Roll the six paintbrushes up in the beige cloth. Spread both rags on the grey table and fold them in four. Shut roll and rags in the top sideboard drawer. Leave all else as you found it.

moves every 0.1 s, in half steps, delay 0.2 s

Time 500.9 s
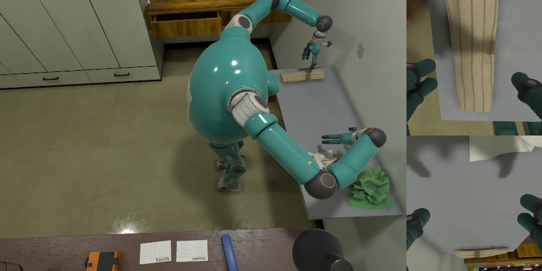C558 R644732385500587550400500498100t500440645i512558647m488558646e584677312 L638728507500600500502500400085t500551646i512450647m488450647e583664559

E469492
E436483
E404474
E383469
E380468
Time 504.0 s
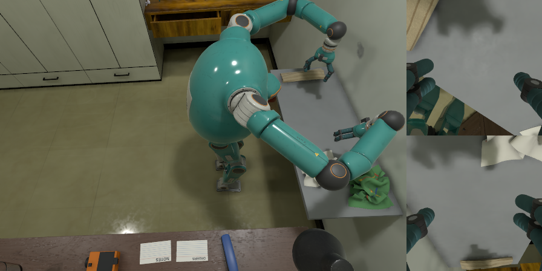C558 R650718379499595531400500499090t500446646i512553646m488553646e590667316 L634711468500600500566500425090t500554646i512447647m488447647e604660536

R508480476489500499500 L494488430500468500500
R510480478489500499500 L494488430500470500500
R508480479490500501500 L494490430500470500500
R508480479490500501500 L492490432500470500500
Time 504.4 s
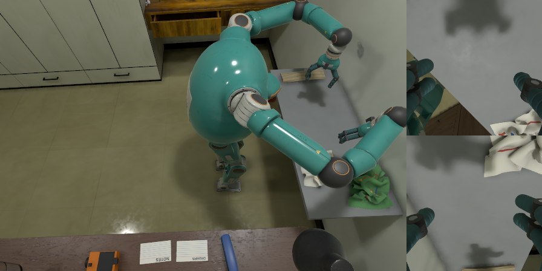C558 R651713374500597523400500499090t500446646i512553646m488553646e591664317 L633708452500600501582500443090t500554646i512447647m488447647e610659523

R508482479489500499500 L492490432500470500500
R508484479489500499500 L493490433499470501500
R508482479492500500500 L496492433499472501500
R507484481492500500500 L496494433500476500500
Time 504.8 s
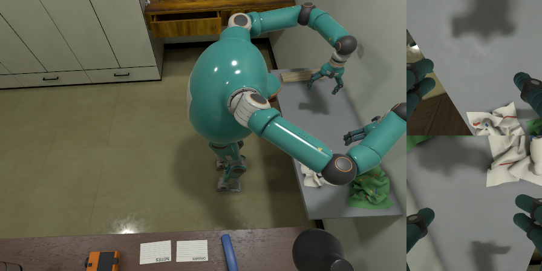C558 R653709369500599515400500499090t500446646i512553646m488553646e592661318 L631706437500600501593500463090t500554646i512447647m488447647e614657509

R505486482492498500500 L498496432500478500500
R506488483492500500500 L499498433500480500500
R506488483492500500500 L500500435500482500500
R506488483493500501500 L502500436499484499500
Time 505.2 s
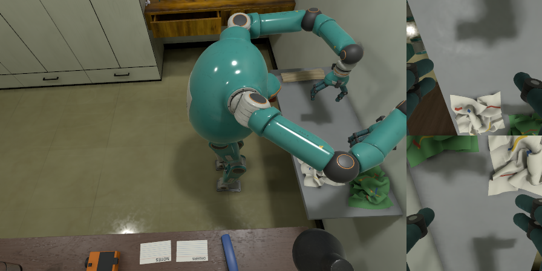C558 R655706365500600509400500498090t500446646i512553646m488553646e593658319 L630705422500600501598500482090t500554646i512447647m488447647e615655495

R506488483493500501500 L502500439497484500500
R505490485494500500500 L501500442499484501500
R505490487494500500500 L500502449500486500500
R503494492 L499502469
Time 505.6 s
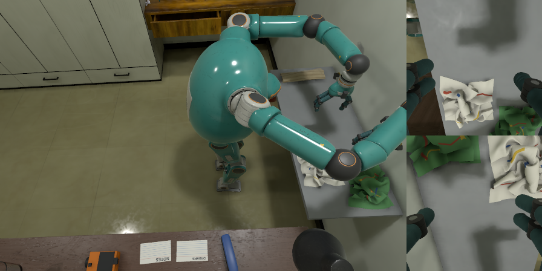C558 R656703361499600503400499499090t500446646i512553646m488553646e594657320 L631705408500600501600500495090t500554646i512447647m488447647e614654481

L501500489499498499500
hold
hold
hold
